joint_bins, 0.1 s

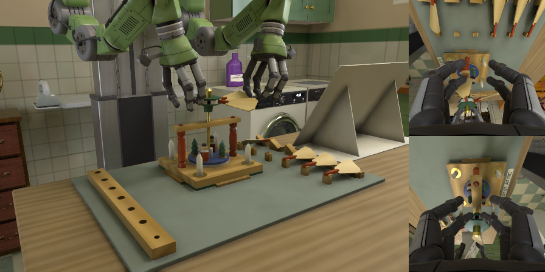R joints -12 -26 77 65 137 147 -40, 442 -54 193, 0 26 -96, -100 0 0, 47, tips 18 -31 146, 18 32 147, -18 16 147, -18 -14 147. L joints 2 -26 79 63 73 -146 -118, 473 150 195, 7 -24 -97, 100 0 7, 40, tips 18 28 147, 18 -28 147, -18 -29 147, -18 28 146. Torso joints 825. Base. Camera 1112 -437 309, -82 52 -25, 54 84 -1

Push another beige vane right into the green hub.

128 128 128 128 128 128 127 95 128 128 128 128 128 128 128 127 128 128 128 128 129 123 131 131 130 126 128 82 128 128 128 128 128 128 128 128 128 128 128 128 128 128 128 128
